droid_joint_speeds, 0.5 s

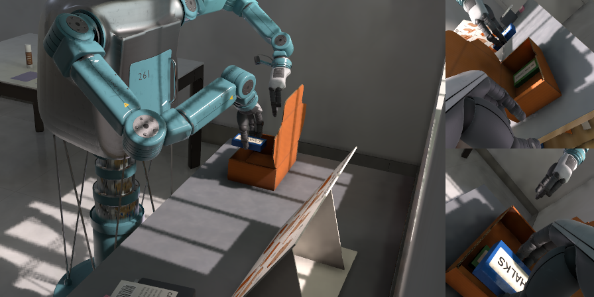R joints 61 14 -63 101 65 -74 -24, 419 62 134, 11 0 -99, -8 100 0, 45, tips 15 16 124, 21 75 125, 4 76 125. L joints 35 94 -54 112 130 -40 -81, 366 366 112, 11 -6 -99, -34 94 -9, 18, tips 15 -24 124, 15 -69 125, 6 -44 74. Torso joints 299. Base. Camera 991 -1230 763, -41 81 -42, 88 47 5

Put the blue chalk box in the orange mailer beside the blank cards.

[0.18, -0.62, -0.28, -0.77, -0.06, 0.30, -0.01, 0.69, 0.000, 0.000, 0.000, 0.000, 0.000, 0.000, 0.000, 0.000, 0.000, 0.00, 0.00, 0.00, 0.00, 0.00, 0.00, 0.00, 0.82, 0.000, 0.000, 0.000, 0.000, 0.000, 0.000, 0.000, 0.000, 0.000, 0.001, 0.000, 0.000, 0.000]
